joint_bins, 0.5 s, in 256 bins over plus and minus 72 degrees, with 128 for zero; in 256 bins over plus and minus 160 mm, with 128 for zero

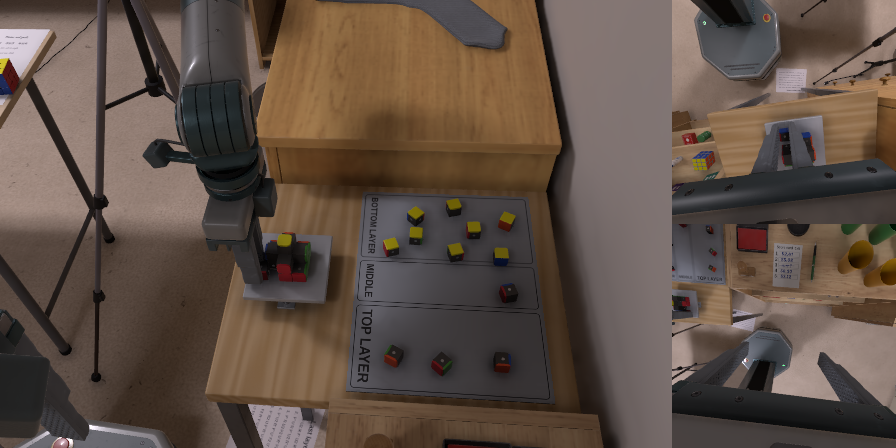R joints 100 36 -78 131 -72 98 -83, 422 -131 1196, 0 0 -100, 0 -100 0, 128. L joints 60 58 -84 131 -115 86 77, 422 277 908, 0 0 -100, -8 100 0, 17. Torso joints 814. Base. Camera 648 -197 1603, -14 62 -77, 98 17 -5

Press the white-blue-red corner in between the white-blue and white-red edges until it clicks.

128 128 128 128 128 128 128 255 128 128 128 128 128 128 128 64 128 128 128 128
